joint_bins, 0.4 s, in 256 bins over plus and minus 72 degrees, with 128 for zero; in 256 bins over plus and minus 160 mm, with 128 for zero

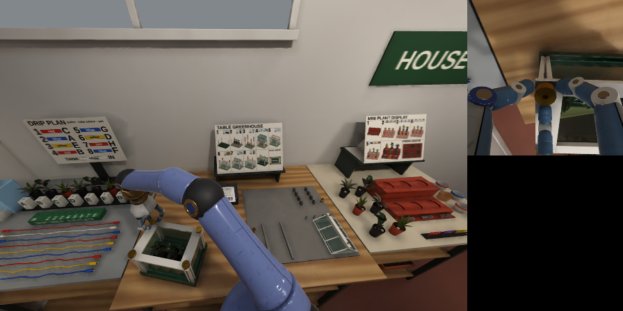R joints -39 51 23 62 -20 70 -166, 441 458 181, 1 0 -100, -68 -73 -1, 31, tips 0 -24 146, 21 12 146, -21 12 146. Torso joints 584. Base. Camera 27 143 805, 81 -8 -58, -9 -100 0

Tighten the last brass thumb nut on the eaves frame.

126 128 125 128 131 128 145 37 128 130 128 126 127 128 133 126 128 128 128 128 128
